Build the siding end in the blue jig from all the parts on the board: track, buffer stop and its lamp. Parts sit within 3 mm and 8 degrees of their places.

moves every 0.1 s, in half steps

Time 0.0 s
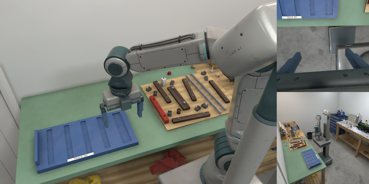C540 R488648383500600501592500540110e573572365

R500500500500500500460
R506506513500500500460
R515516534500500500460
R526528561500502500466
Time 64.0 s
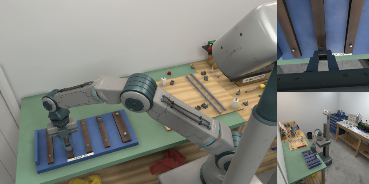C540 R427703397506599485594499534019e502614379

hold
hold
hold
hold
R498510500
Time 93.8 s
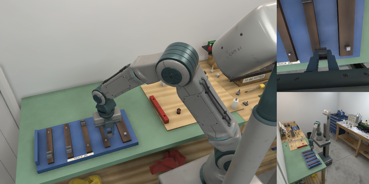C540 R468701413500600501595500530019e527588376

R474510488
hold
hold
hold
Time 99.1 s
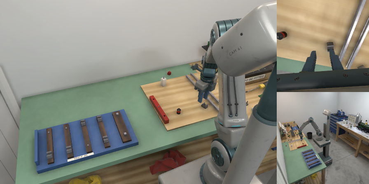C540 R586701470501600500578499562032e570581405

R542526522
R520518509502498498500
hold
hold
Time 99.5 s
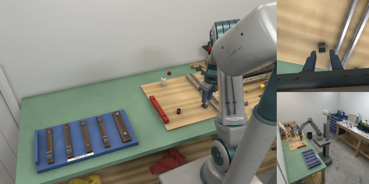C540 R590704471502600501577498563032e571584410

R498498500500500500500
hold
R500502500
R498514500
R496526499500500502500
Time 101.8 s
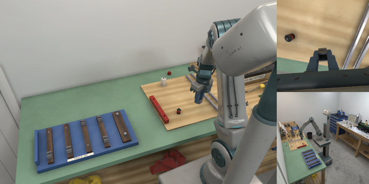C540 R575699465500600501580499560019e567580401

R406480454500506500500
R403486452498506500500
R401492453498506500500
R401496453500506500500
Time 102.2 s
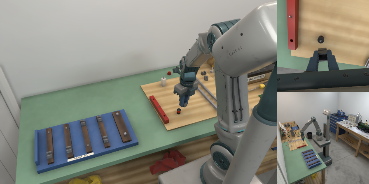C540 R554696455501600501582499557019e564577391

R403496452500508500500
R403498452500508502500
R404500454498506502500e471502480
R402500455498506500500
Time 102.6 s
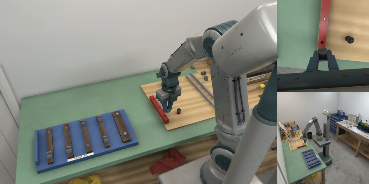C540 R533696445500600501585499552019e559576385

R401500453500506500500
R403500452500506500500
R404498454500506502500
R402500455500506502500
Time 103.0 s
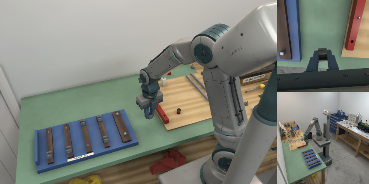C540 R511696435500600501588499548019e551578382

R401500453500506500500
R401498453500508500500
R401500453500508500500
R404500454500506502500
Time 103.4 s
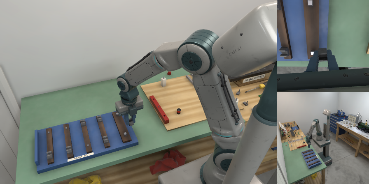C540 R489696424501600501590499543019e541581380

R404500454498506502500
R404502454498506502500e444526480
R402504455500506500500e440530479
R401506453500506500500e443534483
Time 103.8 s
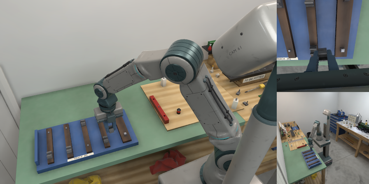C540 R467696414500600501592500539019e529587376

R404510454500506500500
R408516456500506502500
R428522465500504502500
R454526479
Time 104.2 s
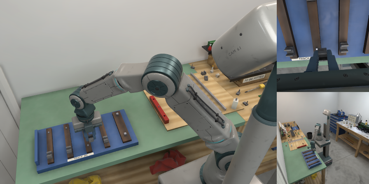C540 R448700405500600501594500535019e517596373

R478516491500502502500
hold
hold
hold
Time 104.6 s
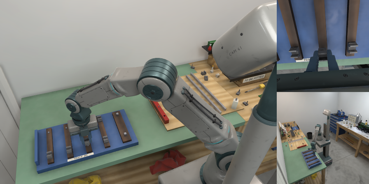C540 R445702404499600501594500534019e515598373

R503512504
R503522504500500498500
R501524504
R500518502
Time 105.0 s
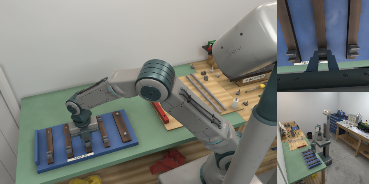C540 R445706404500600501594499534019e513599374

R500512500
R500510500
hold
hold
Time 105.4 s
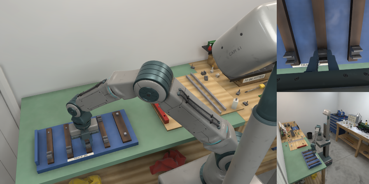C540 R445708404500600501594499534019e512600374

hold
R500500500500500500510
hold
hold
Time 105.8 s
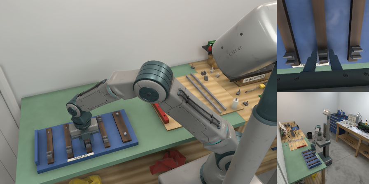C540 R445708404500600501594499534029e512600374

hold
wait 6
R500476500
R507452503
R534450525500504502500
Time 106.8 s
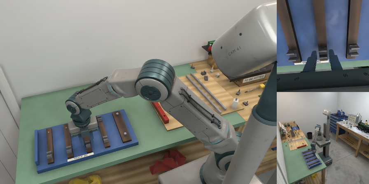C540 R445703404500600501594499534029e515598373

R563466551502506502503
R577480567502506500500
R582488568502506500500
R584494568502506502500
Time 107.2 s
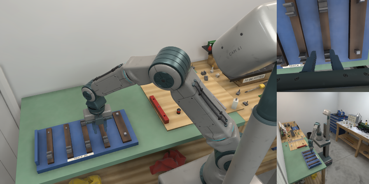C540 R461698417499600503596500530032e525590377

R584496570502508502500
R584498570504508499500
R582498568504506499500
R584498568502506500500
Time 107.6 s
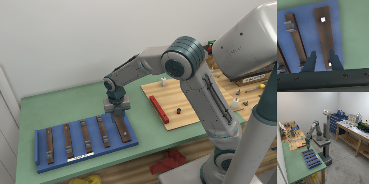C540 R479697432499600505597500525032e533586382

R584498570502506500500
R584500570502506500500
R582500568502506500500e523494521
R582500568504508499500
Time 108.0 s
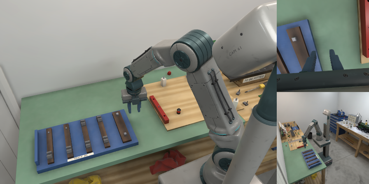C540 R498697447499600506598500520032e540584388

R584500568504508499500
R584500570502506502500
R582500570502506502500
R582500570504506499500
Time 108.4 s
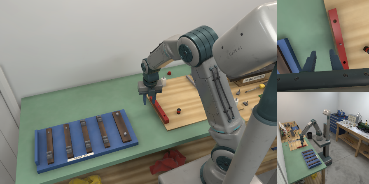C540 R516697463499600508599500515032e545583394

R582500568504506499500
R584500568502506500500
R584500570502508500500
R584498570504508499500
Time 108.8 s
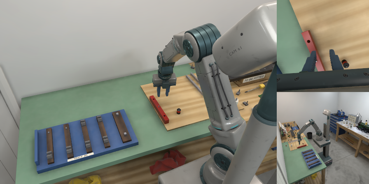C540 R535697478499599510600500510032e550585403

R584500568504506499500
R584500570504506501500
R582500570504506501500
R582500570504506499500
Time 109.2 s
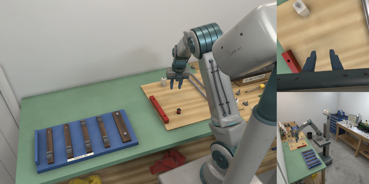C540 R554697493500599513600500505032e556588412

R582500568502506500500
R584500568502506500500
R586500570504508499500
R584502570504508499500e526536551
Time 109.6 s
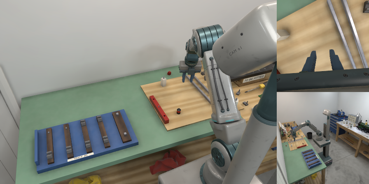C540 R570697506501599514600499501032e563595423

R582504568504506499500e528540552
R582506570504506499500e534542551
R584506570504506499500
R584510568504506499500
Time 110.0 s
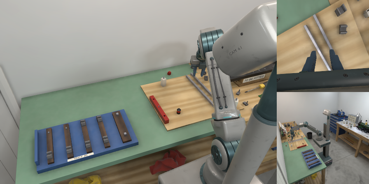C540 R590698523502599516600499495032e570604435

R579516565504506499500
R563522551502506500500
R542524534
R519514517
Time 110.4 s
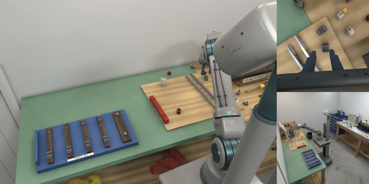C540 R604703534502599517600499491032e578615444

R505504503502500500500
hold
hold
hold
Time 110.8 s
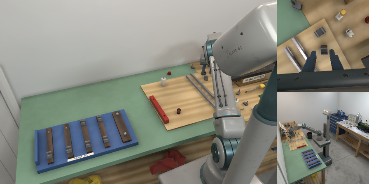C540 R605703534503598518600499491032e579616444

hold
R504514499500502500500
R508530499
R506542499500502500500
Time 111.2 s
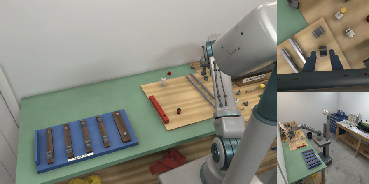C540 R606707534503598517600499491032e579617445

R502542500
R500530500
R500516500
R500506500
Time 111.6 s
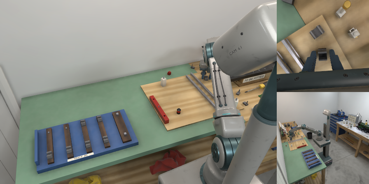C540 R606713534503598518600499490032e579620447

hold
R500500500502500500467
hold
R500498500500500500500
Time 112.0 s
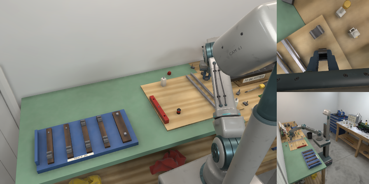C540 R606714534503598518600499490019e579620446

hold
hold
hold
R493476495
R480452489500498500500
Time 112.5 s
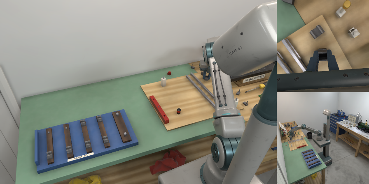C540 R606713534503598518599499490019e579619446

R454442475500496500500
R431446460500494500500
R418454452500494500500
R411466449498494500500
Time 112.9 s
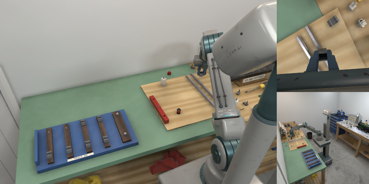C540 R592700526502598519600499494019e572606437

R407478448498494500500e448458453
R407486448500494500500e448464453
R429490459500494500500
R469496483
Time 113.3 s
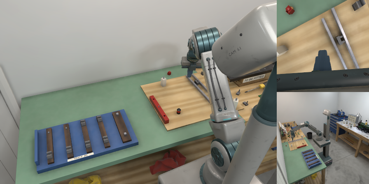C540 R573696516501598519600499498000e562598427

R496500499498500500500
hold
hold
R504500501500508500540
